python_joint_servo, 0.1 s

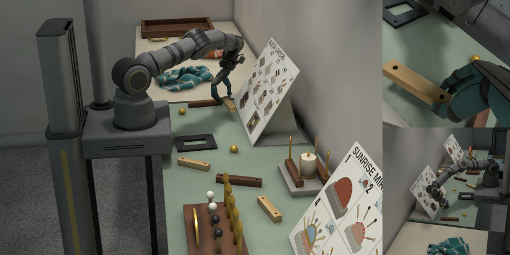R joints -26 73 46 50 -37 98 -121, 397 310 61, 28 -26 -92, -95 -17 -25, 17, tips 13 25 104, 18 55 105, 3 56 105. Torso joints 556. Base. Camera 148 -1623 836, 5 91 -42, 100 -7 -3
arm.servo_j([-0.453, 1.267, 0.805, 0.878, -0.651, 1.706, -2.117])
arm.gripper.move(0.017)
arm.move_thumb(0.013, 0.025, 0.104)
arm.move_index(0.018, 0.055, 0.105)
arm.move_middle(0.003, 0.056, 0.105)
torso.move(0.556)
base.move(0.000, 0.000, 0.000)

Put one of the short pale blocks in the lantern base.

arm.servo_j([-0.441, 1.240, 0.828, 0.889, -0.653, 1.732, -2.108])
arm.gripper.move(0.003)
arm.move_thumb(0.014, 0.042, 0.098)
arm.move_index(0.018, 0.043, 0.101)
arm.move_middle(0.003, 0.050, 0.103)
